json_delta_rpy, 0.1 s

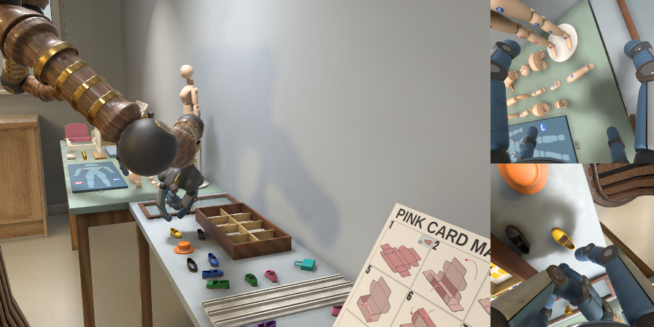R 483 17 64, -13 26 -96, -38 88 29, 0, tips 0 35 115, 20 0 179, -1 -8 140, -20 0 179. L 447 467 180, 52 35 -78, 45 -89 -10, 195, tips 0 110 179, 110 0 179, 0 -110 179, -110 0 179. Base. Camera 278 -1301 500, 30 93 -21, 95 -31 0

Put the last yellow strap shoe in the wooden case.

{"right": {"position": {"x": -0.6, "y": -1.3, "z": -4.3}, "rotation": {"roll": 0.0, "pitch": 0.0, "yaw": -0.5}}}
